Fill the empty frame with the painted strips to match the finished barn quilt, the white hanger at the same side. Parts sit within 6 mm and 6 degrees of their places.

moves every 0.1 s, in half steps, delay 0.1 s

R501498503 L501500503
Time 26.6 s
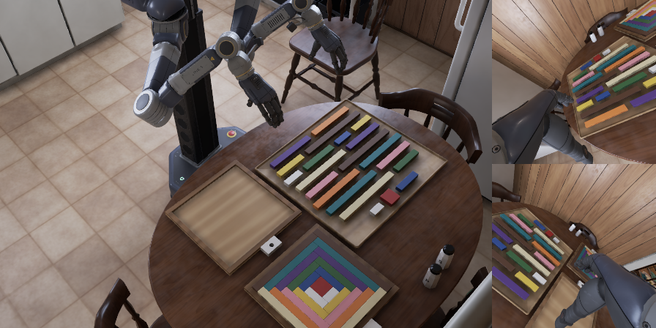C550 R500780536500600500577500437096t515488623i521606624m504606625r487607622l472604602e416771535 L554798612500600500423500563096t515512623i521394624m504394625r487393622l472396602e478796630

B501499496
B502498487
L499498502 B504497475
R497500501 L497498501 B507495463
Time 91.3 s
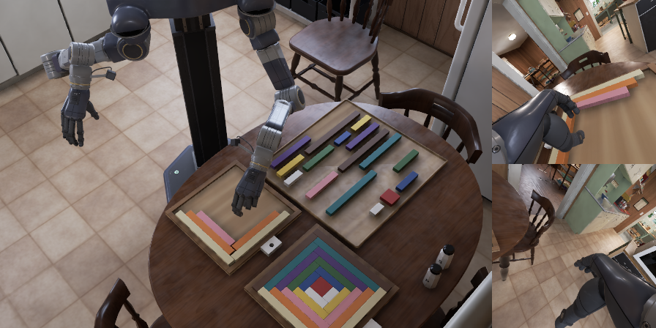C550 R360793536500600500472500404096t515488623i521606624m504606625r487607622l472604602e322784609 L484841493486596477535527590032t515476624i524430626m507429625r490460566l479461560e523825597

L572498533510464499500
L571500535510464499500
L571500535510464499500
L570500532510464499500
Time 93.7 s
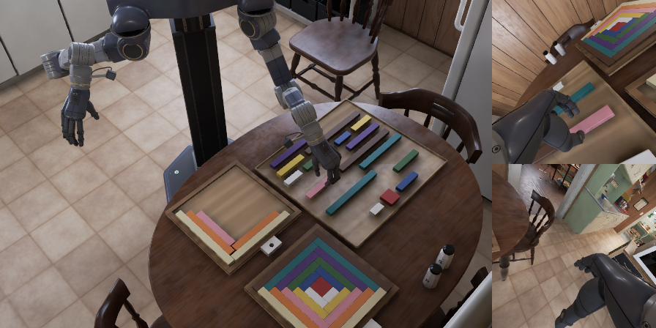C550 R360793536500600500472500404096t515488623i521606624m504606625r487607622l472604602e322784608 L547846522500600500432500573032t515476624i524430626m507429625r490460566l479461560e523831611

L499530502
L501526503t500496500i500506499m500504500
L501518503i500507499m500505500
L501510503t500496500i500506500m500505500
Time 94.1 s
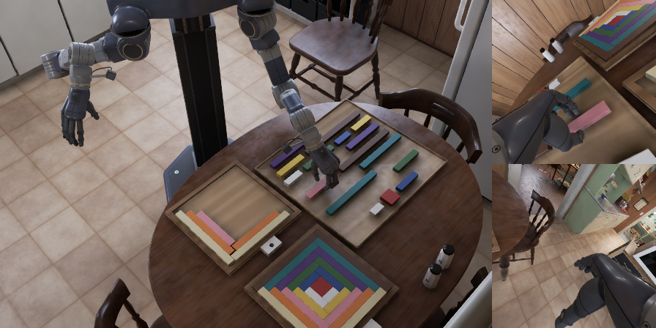C550 R360793536500600500472500404096t515488623i521606624m504606625r487607622l472604602e322784608 L547851522501600499432501573025t515474624i524434625m507432625r490460566l479461560e520832613

Lt500496500i500504500m500505500
Lt500499500i499500500m500504500
L502500501t500494499i499503499m499503499r500500499l500500499
Lt501487496i499507498m499505497r500500497l501500497
L502498501t502481494i499510497m499507496
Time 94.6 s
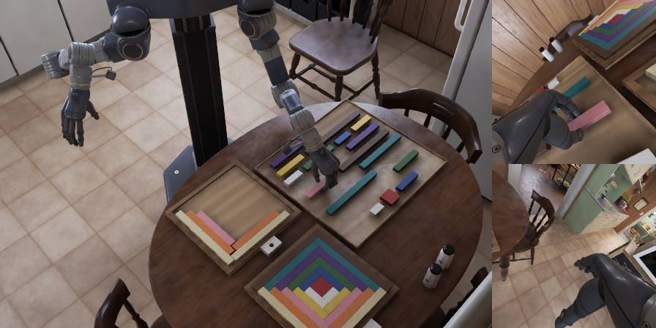C550 R360793536500600500472500404096t515488623i521606624m504606625r487607622l472604602e322784608 L547852522501600499432501573021t515472624i524436625m506436625r490460566l478461559e520832613

L501490503r500500497l501499497
L499480502t502482494i498511497m500509497r500500497l501499497
L491462496r500500497
L478450490498500499500r500500497l500500498
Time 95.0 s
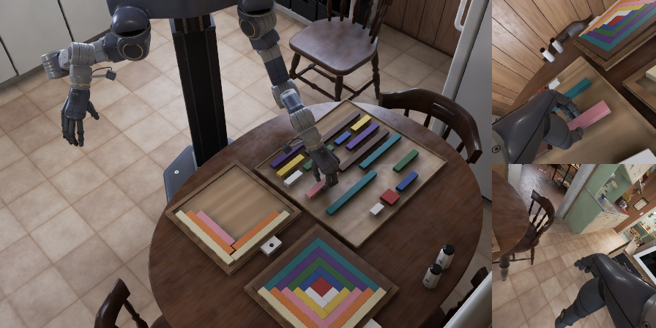C550 R360793536500600500472500404096t515488623i521606624m504606625r487607622l472604602e322784608 L547849522501600500431501573019t515470624i524437625m506437625r490460562l479460555e521831611

L453458476494500494500r500500497l500500498
L429472463491500492500
L413486455489500491500r500499498l500499498
L409494452489500491500
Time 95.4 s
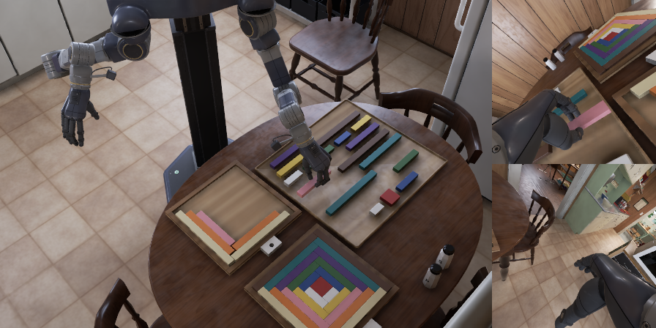C550 R360793536500600500472500404096t515488623i521606624m504606625r487607622l472604602e322784608 L535841515505600495432508573018t515470624i523437625m506437625r491460559l479460553e520830605

L409498452489500491500e489488462
L409500452488500490500r499499499l500499499e489486459
L409500452488502490500
L409500452489502491500
